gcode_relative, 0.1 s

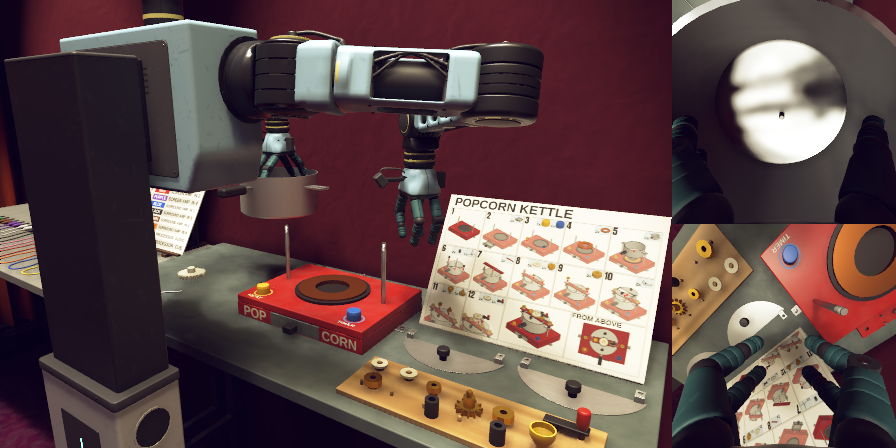R 393 -279 1039, 0 0 -100, 64 76 0, 41, tips 18 -28 131, 19 29 131, -19 27 131, -19 -28 131. L 477 152 1087, 0 1 -100, 100 -2 0, 112, tips 18 83 123, 19 -87 118, -19 -88 118, -19 83 121. Base. Camera -460 -686 1301, 79 56 -25, 57 -82 -1

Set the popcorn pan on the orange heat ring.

T1 G91 G1 X0.0 Y0.0 Z0.0 A0.0 B0.0 C0.0 S40.3
T2 G91 G1 X-6.5 Y-17.7 Z-0.3
T2 M100 (ring) 0.0 0.7 -2.0
